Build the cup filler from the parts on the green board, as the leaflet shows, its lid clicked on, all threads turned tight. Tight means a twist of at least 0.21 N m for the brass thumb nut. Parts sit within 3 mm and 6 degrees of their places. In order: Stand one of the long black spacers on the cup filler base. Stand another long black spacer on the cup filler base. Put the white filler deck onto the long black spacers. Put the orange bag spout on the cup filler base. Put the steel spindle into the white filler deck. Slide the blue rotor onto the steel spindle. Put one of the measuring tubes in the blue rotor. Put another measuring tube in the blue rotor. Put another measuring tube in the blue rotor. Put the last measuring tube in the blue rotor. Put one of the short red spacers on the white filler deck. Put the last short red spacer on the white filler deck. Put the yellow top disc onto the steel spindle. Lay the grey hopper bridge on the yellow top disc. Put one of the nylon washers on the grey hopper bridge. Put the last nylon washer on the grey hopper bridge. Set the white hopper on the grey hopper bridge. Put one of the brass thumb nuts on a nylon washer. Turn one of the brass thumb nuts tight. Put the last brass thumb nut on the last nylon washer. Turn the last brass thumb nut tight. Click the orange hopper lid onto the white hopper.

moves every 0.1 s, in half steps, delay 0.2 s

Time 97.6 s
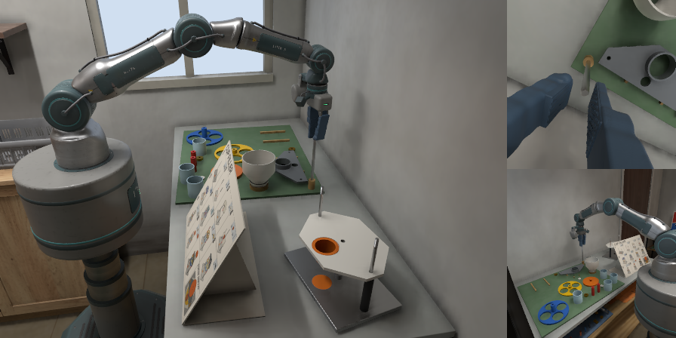C529 R546631540499600500462500592022e456542524

R500512496
hold
hold
R496498500500500500478
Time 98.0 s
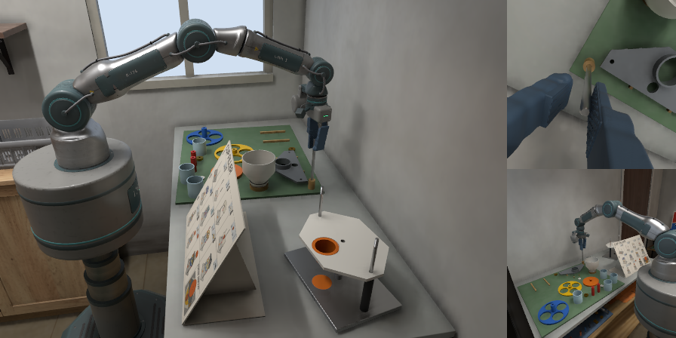C529 R547637539499600500462500592022e456544524

hold
hold
hold
hold
hold
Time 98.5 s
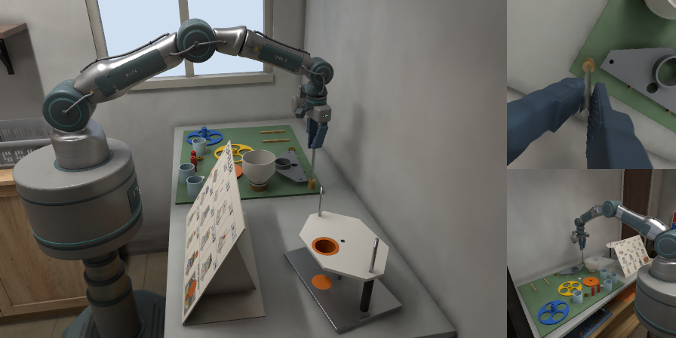C529 R546637539499600500462500592009e456544524

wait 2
R498486499
R498470499
R498444499
R496422494
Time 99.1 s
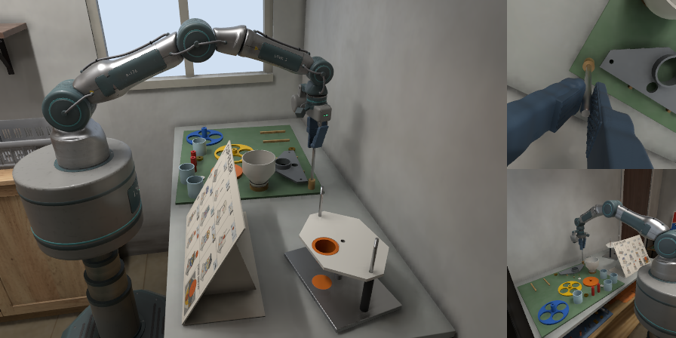C529 R547634539499600500462500592009e456543524

R494406472
R494406441
R494420411
R493440393
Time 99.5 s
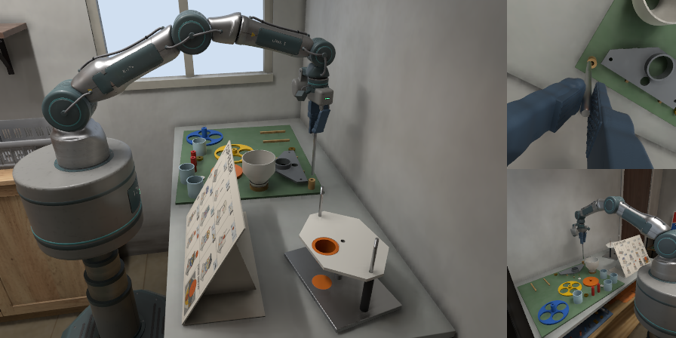C529 R546617534500600500462500592009e453536520

R492454388
R494460396500500500500
R494470420
R496480448
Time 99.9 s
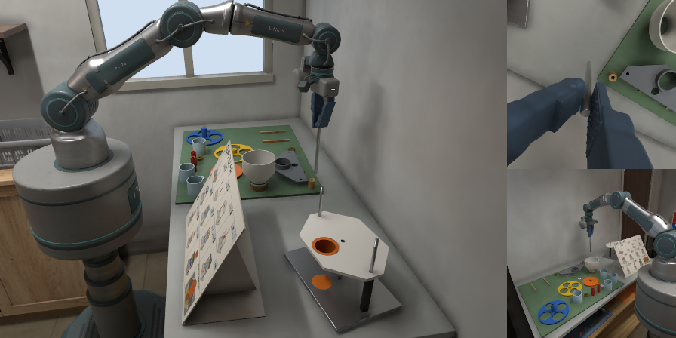C529 R545607511499600501462499592009e451530509

R494490478
hold
hold
R497496501
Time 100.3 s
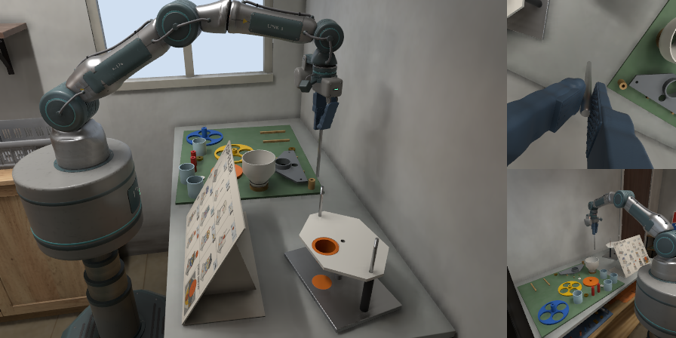C529 R545604504499600501462499592009e450530506

hold
B500499500
B500491500
B501477500
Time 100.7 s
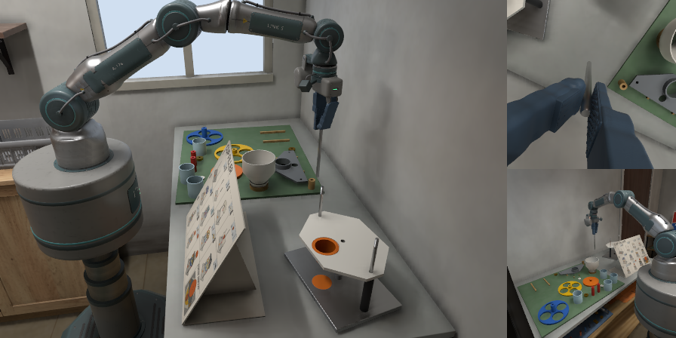C529 R545604504499600500462499592009e450530506

B502462501
B502450501
B502444501
B502443500
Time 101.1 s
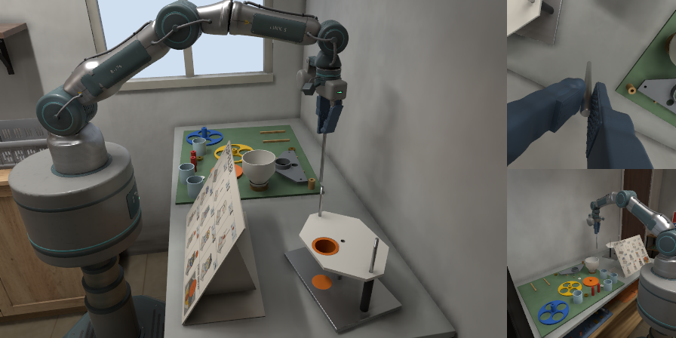C529 R548604491499600500462500592009e453530492

B502447500
B501457500
B501471500
hold
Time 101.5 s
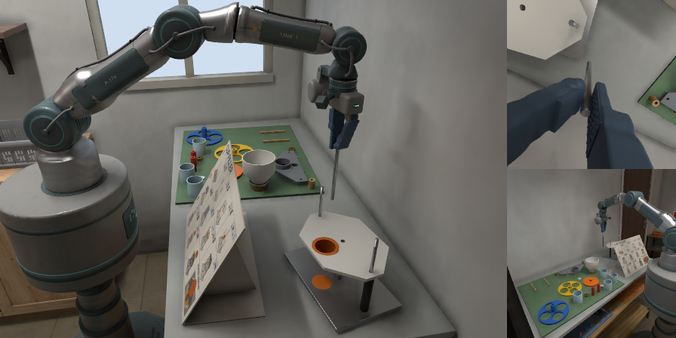C529 R553605468499600501461499592009e457530470

hold
hold
hold
hold
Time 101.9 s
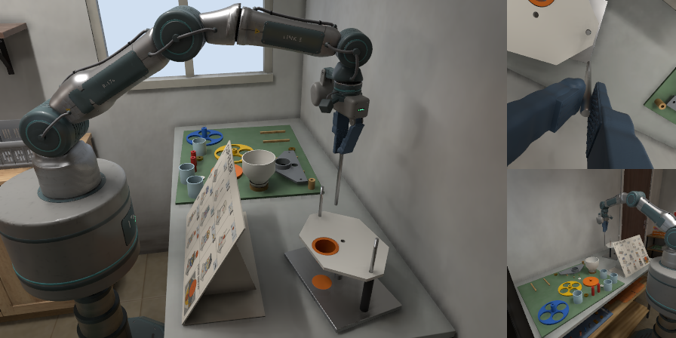C529 R553604467499600500461500592009e458530468

hold
hold
hold
R496492483
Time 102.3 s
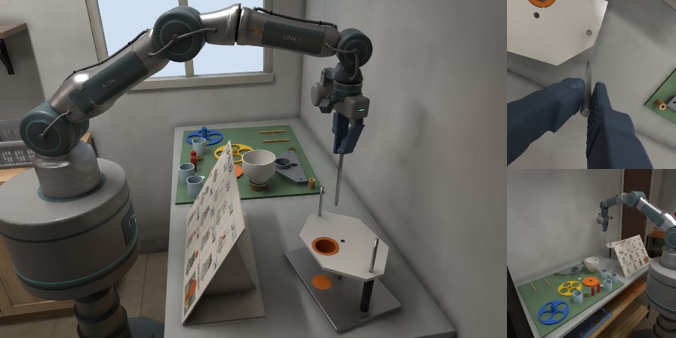C529 R553604466499600501462499592009e458530467

R495486461
R492476425
R490468398
R490470383
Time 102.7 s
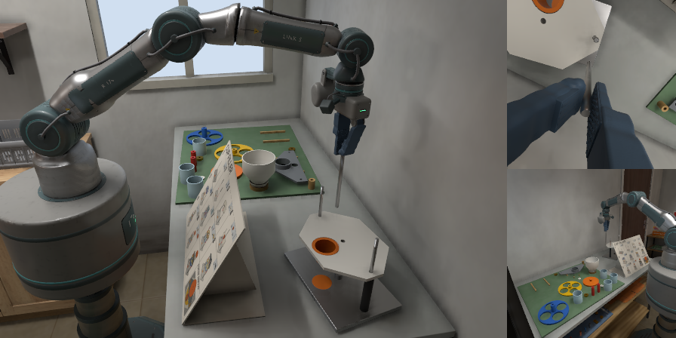C529 R553602458499600500461499592009e458529464

R490480383
R492508410
R494530441
R495530476
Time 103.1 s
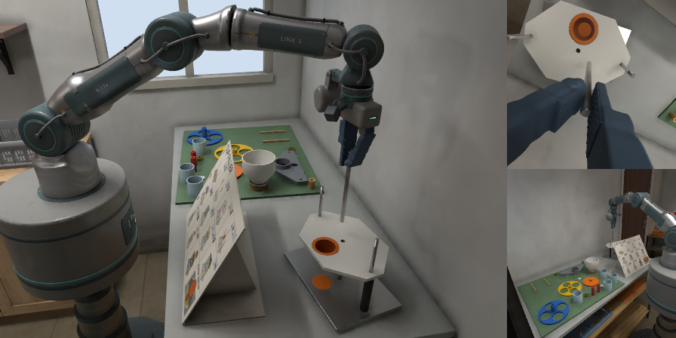C529 R551599434500600501462498592009e458532452

R496514494
R497500503498500499500
hold
hold
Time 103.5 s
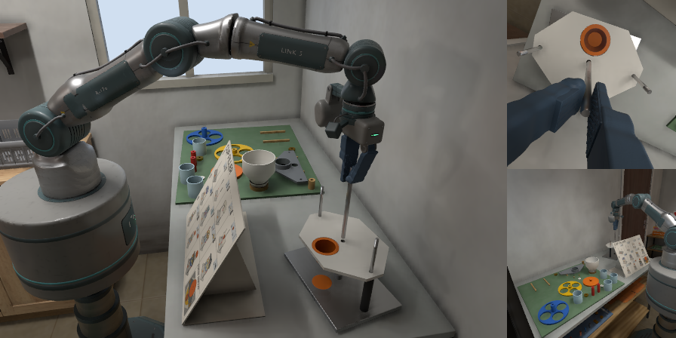C529 R551604431499600500461499592009e458533451

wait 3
R496496505
R495496507
hold
hold
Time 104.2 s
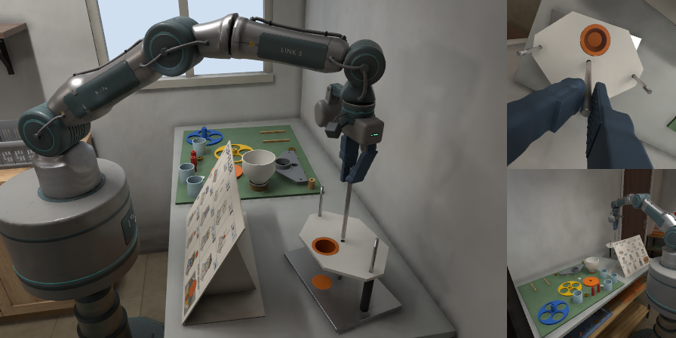C529 R551604431499600500462500592009e458533451

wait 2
R496500500
R496502498
R497504497
R496504498
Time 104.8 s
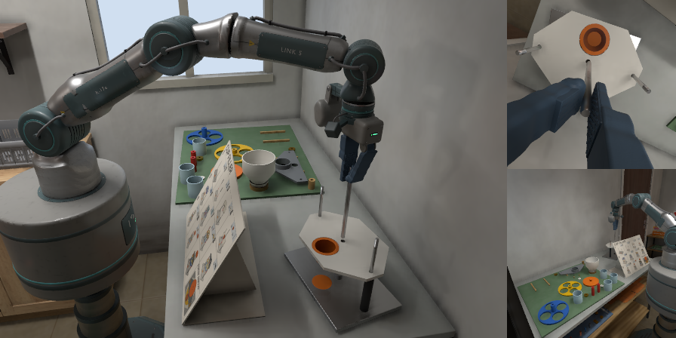C529 R551604431499600500461500592009e458533451

R497504501
R497504501
R497506501
R497506503
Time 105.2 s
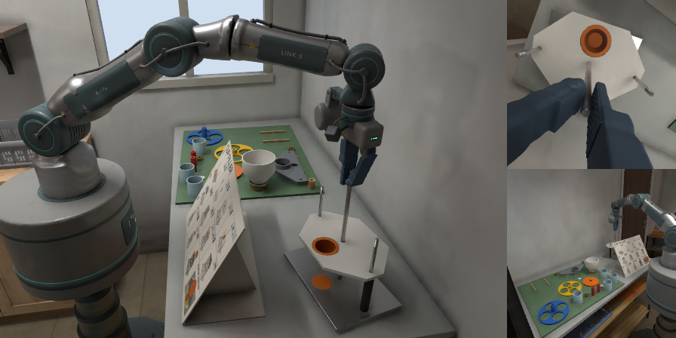C529 R551606431499600500462499592009e458534451

R497502503
hold
hold
R495510502
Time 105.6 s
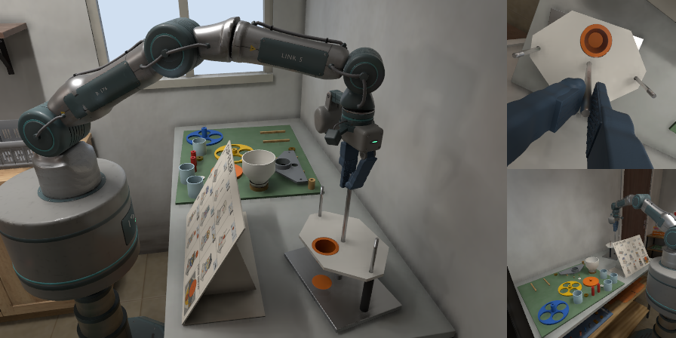C529 R551608431499600500462499592009e458534451

R495526502499500497500
R497548503
R497564501
R497576501
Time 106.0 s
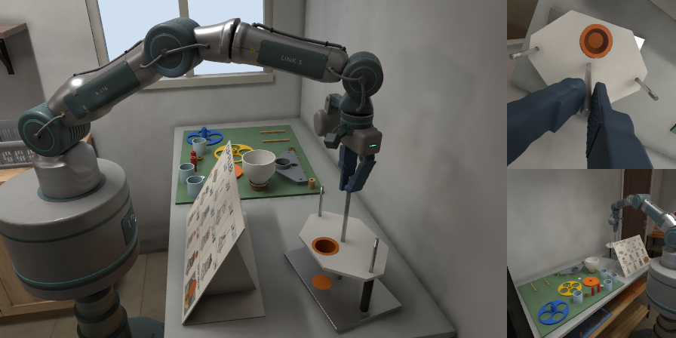C529 R551612431500600500462500592009e458534451

R497574501
R497556503
R495534502
R495514502
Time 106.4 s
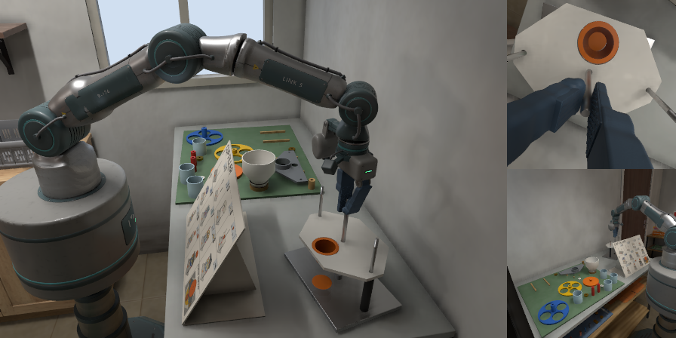C529 R551628431500600500462500592009e461538450

hold
hold
hold
hold
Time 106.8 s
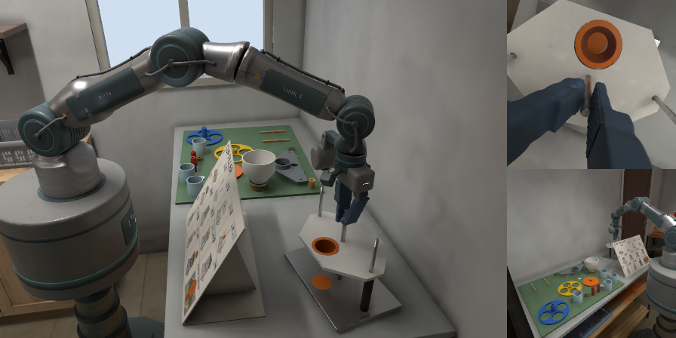C529 R551631431500600500462500592009e461538450

hold
R497498501
hold
R497502501
R498504504
R497506503
R497504503
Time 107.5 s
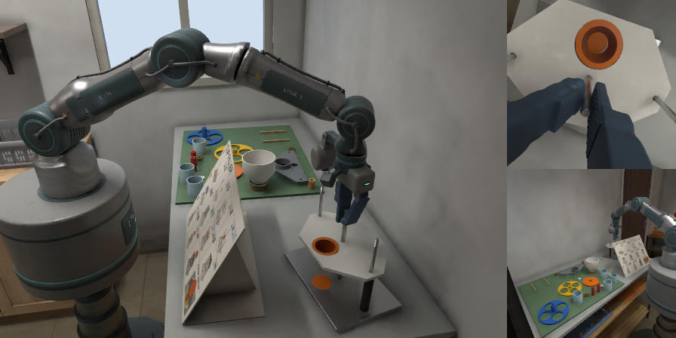C529 R551632431500600500462500592009e461539450

R497504501
R497504501
R497506501
R497506501
